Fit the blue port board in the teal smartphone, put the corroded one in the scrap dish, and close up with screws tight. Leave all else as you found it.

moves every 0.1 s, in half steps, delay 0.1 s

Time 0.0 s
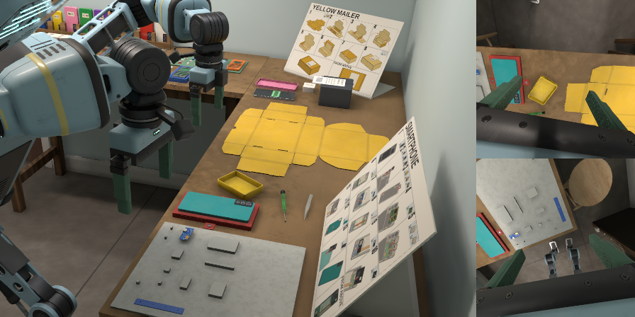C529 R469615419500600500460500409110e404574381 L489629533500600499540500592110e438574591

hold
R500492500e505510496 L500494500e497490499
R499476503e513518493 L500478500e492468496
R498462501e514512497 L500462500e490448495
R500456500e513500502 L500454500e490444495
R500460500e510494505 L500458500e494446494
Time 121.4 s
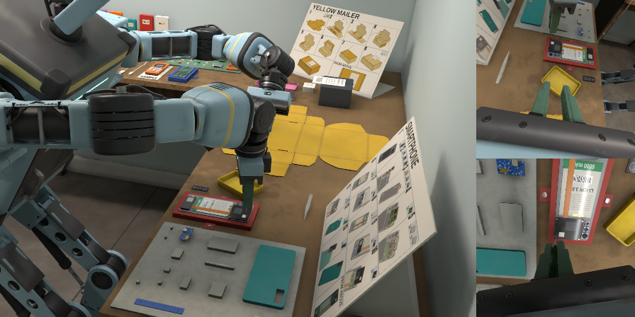C529 R513656475500600500482500598008e461585421 L520642527478570432405500531020e481608623

R498504501500382500500
R498504501500382500500
R498504501501380502500e501510497
R500504500501380502500
R500504500500382500500
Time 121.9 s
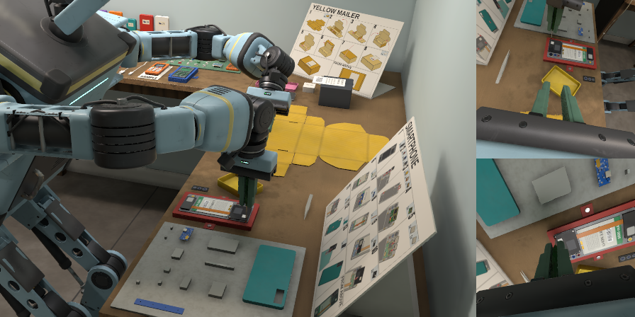C529 R513656475500600500403500526008e461588420 L520643527478570433405500531020e481608623

R500504500500382500500
R500504500500382500500
R500504500500384500500e502508499
R500504500500384500500
R500504500500386500500
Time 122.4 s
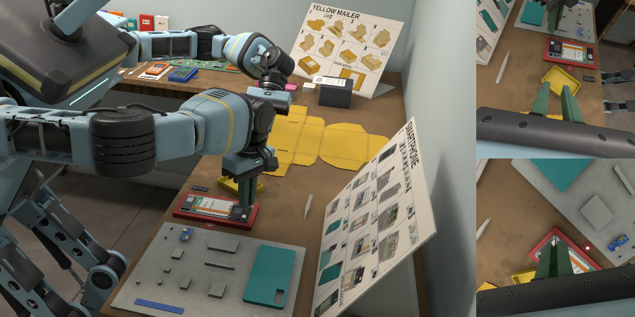C529 R513656475500600500433500425008e461591419 L520643527478570433405500531020e481608623

R500504500500390500500
R500498500500424500500
R500490500500472500500
R500488500500532500500
R498492501500584500500e499482503
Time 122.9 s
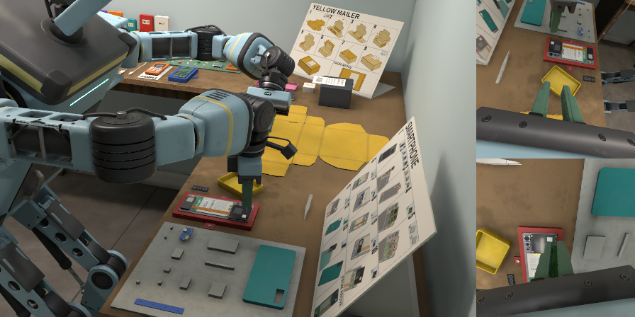C529 R513655475500600500503500400008e461593419 L520643527478570432405500531020e481608623

R499498503500608500500
R501500502500612500500
R502500499500614500500
R502500499502616499500
R500500500502618499500e501488502
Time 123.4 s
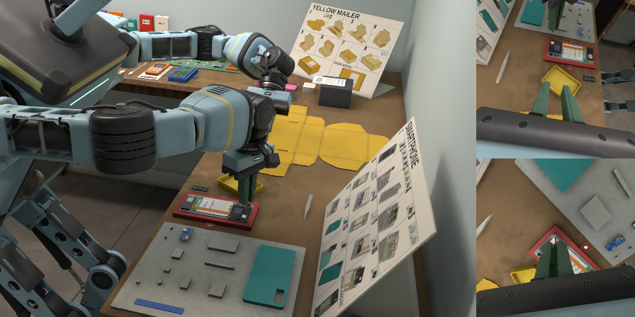C529 R513654475500600499421499439008e461590420 L520643527478570432405500531020e481608623

R502500499500620500500
R503498501500618500500
R500502500500618500500e497484503
R502500499502618499500
R502498499502618499500
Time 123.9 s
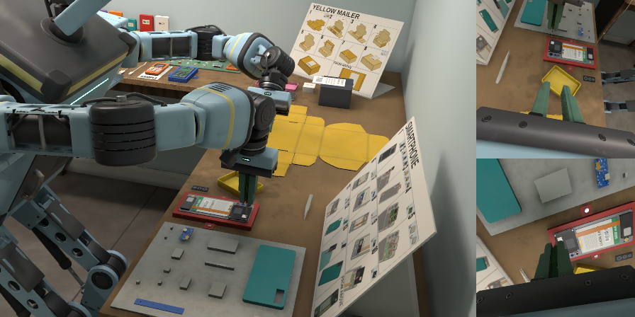C529 R513654475500600500410500544008e461587421 L520643527478570433405500531020e481608623

R501498497500620500500
R500500500500620500500
R500500500500618500500
R499502498500618500500e498482505
R499500498500618500500
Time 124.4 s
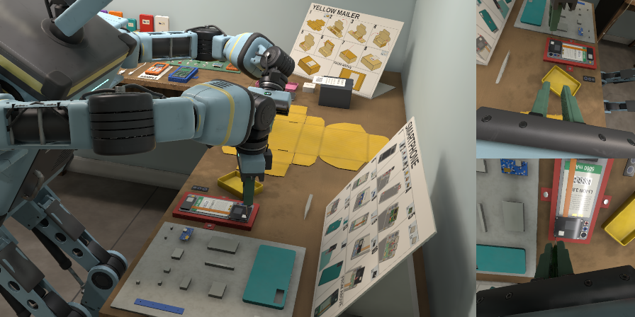C529 R513654475500600500502500600008e461584422 L520643527478570432405500531020e481608623

R499500498500618500500
R499502498500618500500e497478510
R499500498500618500500
R500498500500588500500
R500500500500540500500
